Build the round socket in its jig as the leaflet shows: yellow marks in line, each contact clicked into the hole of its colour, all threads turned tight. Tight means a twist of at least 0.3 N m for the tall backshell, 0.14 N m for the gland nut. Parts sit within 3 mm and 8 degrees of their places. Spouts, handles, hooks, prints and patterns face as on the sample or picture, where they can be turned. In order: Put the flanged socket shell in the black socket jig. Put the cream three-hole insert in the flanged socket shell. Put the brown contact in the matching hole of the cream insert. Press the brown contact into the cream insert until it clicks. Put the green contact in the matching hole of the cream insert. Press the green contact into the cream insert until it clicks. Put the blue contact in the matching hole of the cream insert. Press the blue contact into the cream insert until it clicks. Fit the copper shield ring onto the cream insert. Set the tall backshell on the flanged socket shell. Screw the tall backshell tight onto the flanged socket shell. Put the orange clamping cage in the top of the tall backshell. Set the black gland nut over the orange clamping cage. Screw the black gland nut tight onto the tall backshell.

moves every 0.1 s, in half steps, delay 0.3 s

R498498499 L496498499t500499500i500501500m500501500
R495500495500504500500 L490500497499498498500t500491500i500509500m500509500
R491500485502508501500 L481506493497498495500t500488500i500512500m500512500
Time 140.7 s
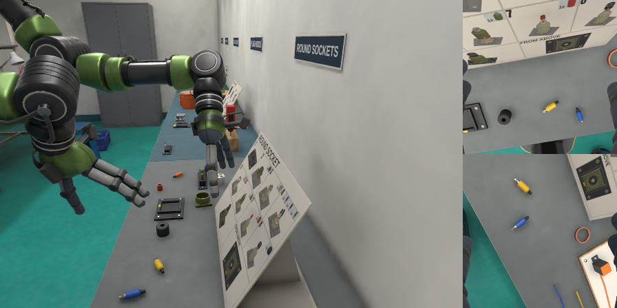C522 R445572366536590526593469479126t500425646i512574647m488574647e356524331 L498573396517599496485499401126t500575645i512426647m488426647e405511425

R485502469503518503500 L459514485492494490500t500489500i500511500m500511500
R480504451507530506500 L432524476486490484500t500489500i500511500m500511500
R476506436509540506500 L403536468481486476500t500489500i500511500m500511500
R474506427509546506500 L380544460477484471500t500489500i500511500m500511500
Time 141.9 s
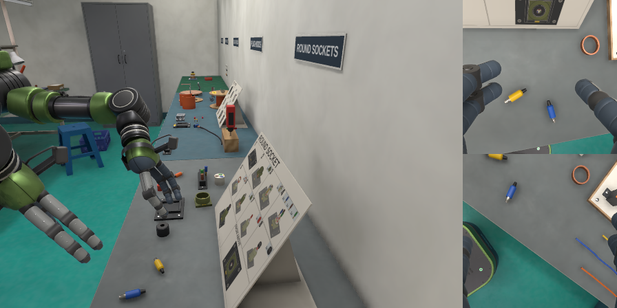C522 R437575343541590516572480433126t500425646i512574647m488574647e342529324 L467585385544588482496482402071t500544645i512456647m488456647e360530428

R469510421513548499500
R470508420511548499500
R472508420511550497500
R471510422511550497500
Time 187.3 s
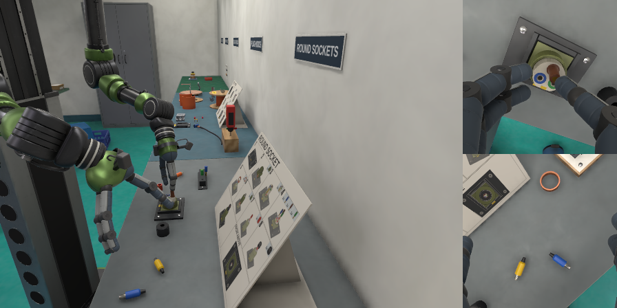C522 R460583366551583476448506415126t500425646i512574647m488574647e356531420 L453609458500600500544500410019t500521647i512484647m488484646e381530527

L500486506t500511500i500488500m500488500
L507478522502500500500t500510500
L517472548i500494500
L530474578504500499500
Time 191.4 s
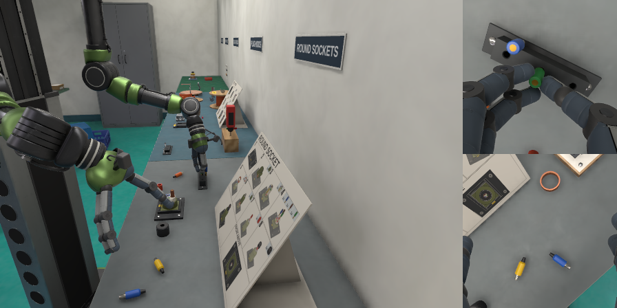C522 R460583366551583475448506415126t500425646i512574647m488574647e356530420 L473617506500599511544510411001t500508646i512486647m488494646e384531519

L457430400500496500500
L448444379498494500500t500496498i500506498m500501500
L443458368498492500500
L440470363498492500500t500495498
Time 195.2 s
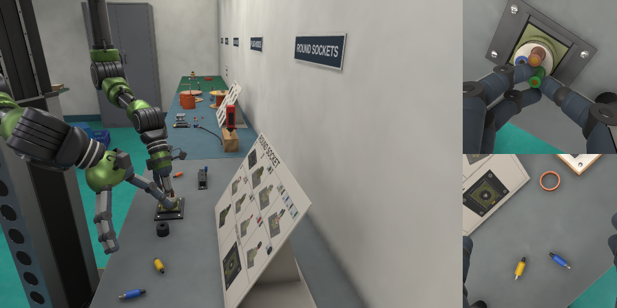C522 R459583366551583475448506415126t500425646i512574647m488574647e356530420 L450614450499599515552513416000t500508645i512486647m488495645e390531521

L500498502t500504500i500496500m500495500
L500488502t500506500m500494501
L500478502t500505500i500500499m500494502
L496472507496500499500i500503499
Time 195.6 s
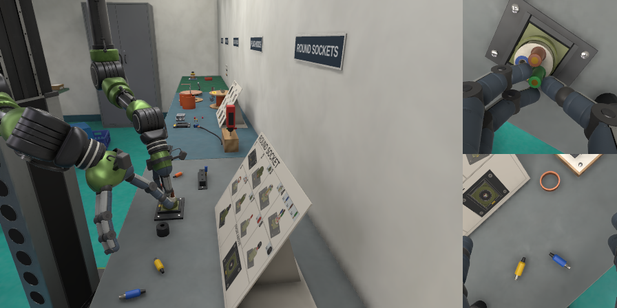C522 R460583366551583475448506415126t500425646i512574647m488574647e356530420 L450614450499599515553513416005t500510645i512484647m488493645e390531521

L494472515490502499500m500497501
L491480527482504499500
L489488534476504498500
L490502531478502498500m500499500
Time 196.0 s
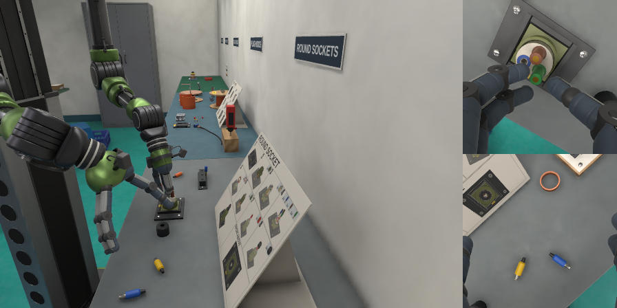C522 R460583366551583476448506415126t500425646i512574647m488574647e356530420 L450611451499599514553512416014t500516645i512483647m488486646e388531523

L492512523484500498500
L497520512
L497526505
L497532503
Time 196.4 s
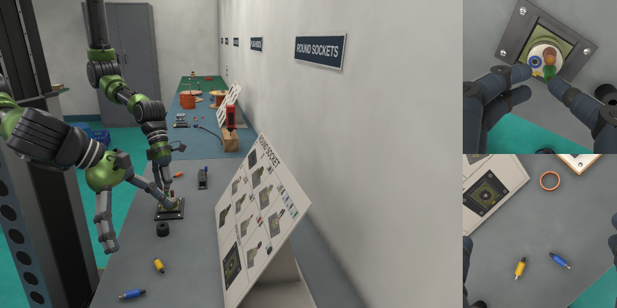C522 R459583366551583475448506415126t500425646i512574647m488574647e356530420 L449610455500600503552502414015t500516645i512484646m488485646e382530529

L495536505t500503501
L494534507t500505503
Lt500507504
L491526512505502503500t500509505
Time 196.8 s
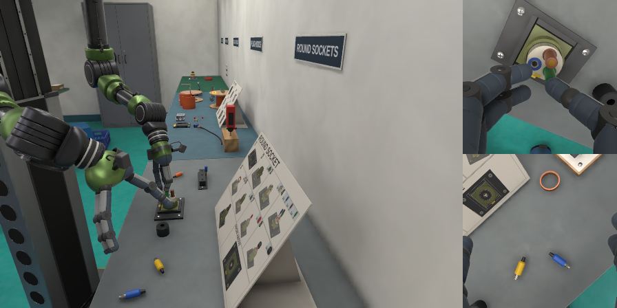C522 R459583366551583475448507415126t500425646i512574647m488574647e356530420 L450611455501600499552498415012t500513643i512484646m488485646e382530529

L491518512t500511506
L491506512t500512507
L491494510t500513506
L494490509t500512506
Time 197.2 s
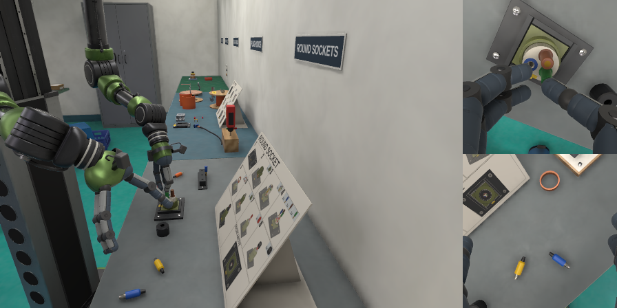C522 R459583366551583475448507415126t500425646i512574647m488574647e356530420 L450611454502600498552497415009t500511642i512484646m488485646e382530529

L497488503t500511504
L498490500
Lt500501500
Lt500494497
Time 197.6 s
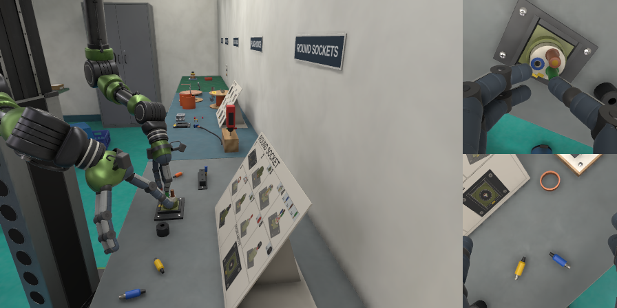C522 R459583366551583475448506415126t500425646i512574647m488574647e356531420 L449610456501600499552499414017t500518647i512484646m488485646e381530530

Lt500492497
hold
Lt500497499
L500494502t500507499i500492500m500491500
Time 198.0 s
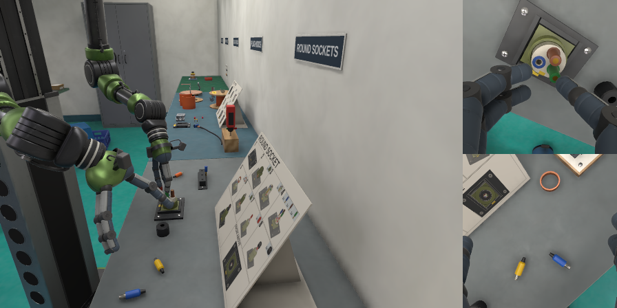C522 R460583366551583476448506415126t500425646i512574647m488574647e356531420 L449609455500600500551500414022t500523648i512484646m488485646e381530530

L500484502t500511499i500488500m500488500
L500466506499500498500
L503442513500502494500
L509428529497506487500t500502500
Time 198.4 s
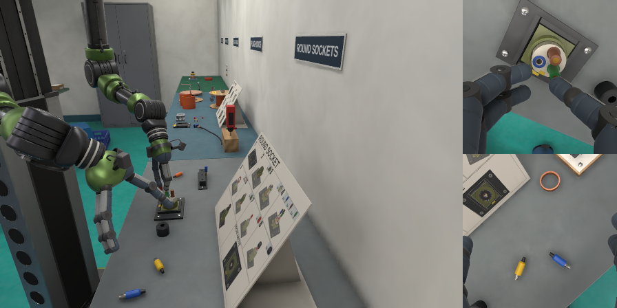C522 R459583366551583475448506415126t500425646i512574647m488574647e356530420 L449609455500600500551500414023t500521646i512481646m488481646e381530530

L516422550493510478500
L523432570491516469500
L529448582489518462500
L532464586488522460500
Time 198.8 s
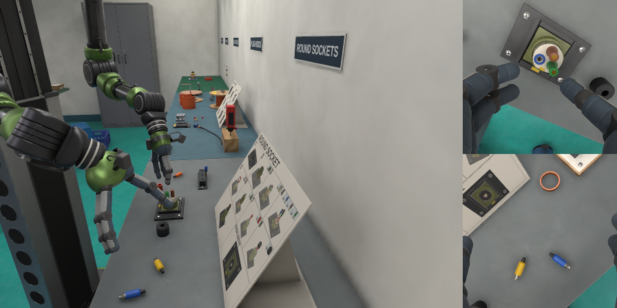C522 R460583366551583476448506415126t500425646i512574647m488574647e356530420 L450600458504600499550497413038t500528645i512473646m488473646e376529533

L531476588488522460500
L532480586488524460500
L533478583488522460500
L530478569489520464500
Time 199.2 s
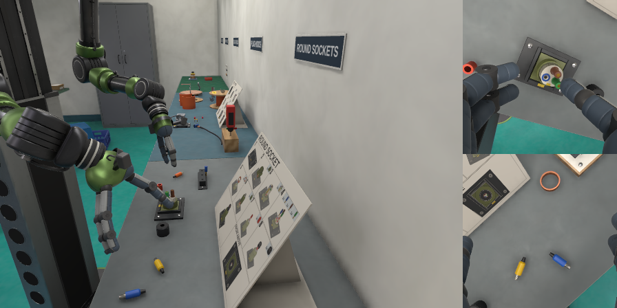C522 R459583366551583475448506415126t500425646i512574647m488574647e356530420 L455592470523597491539483409039t500528645i512473646m488473646e362525536

L524478553490516473500
L516482535492512482500
hold
hold
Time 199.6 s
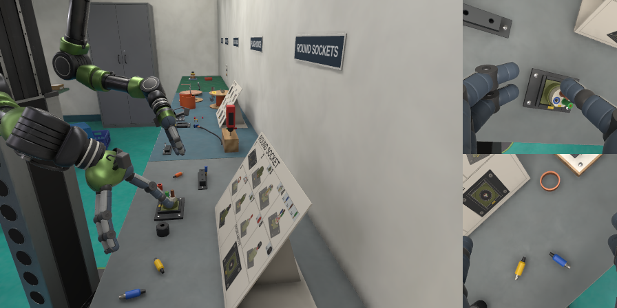C522 R459583366551583475448506415126t500425646i512574647m488574647e356530420 L460588482540590481523470407039t500528645i512473646m488473646e352522527

hold
hold
hold
R498504501 L500504500
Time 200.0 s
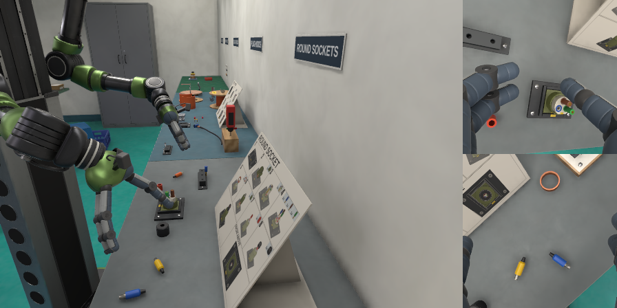C522 R459583366551583475448506415126t500425646i512574647m488574647e356530420 L462587485544587477518467407039t500528645i512473646m488473646e351522523

R498518500e500518500 L500518500e500518502
R498536500e500536500 L500536500e500536502
R500552500e500552500 L498554501e500552502
R500560502e500558500 L498560501e500556500
R500558502e500558500 L498558501e500558500
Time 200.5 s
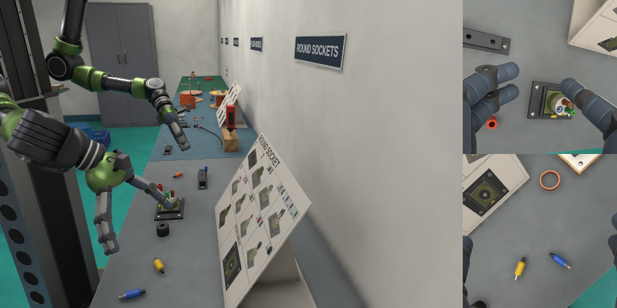C522 R459584366551583475448506415126t500425646i512574647m488574647e356531420 L462588485544587477518467407039t500528645i512473646m488473646e352523523

R498546501e500554500 L500546500e498552501
R498528501
hold
hold
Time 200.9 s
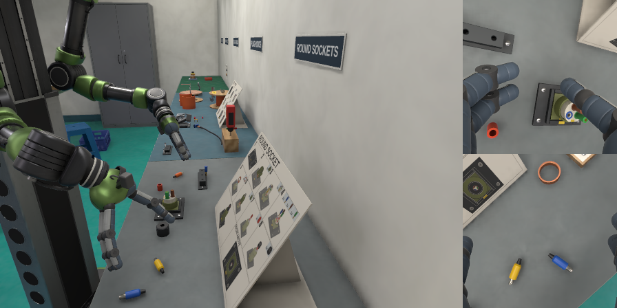C522 R459595366551583475448506415126t500425646i512574647m488574647e356541420 L462598486544587477518467407039t500528645i512473646m488473646e352533523

L498502501
R500500500
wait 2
L502502507501500502500
L506506516505500505500
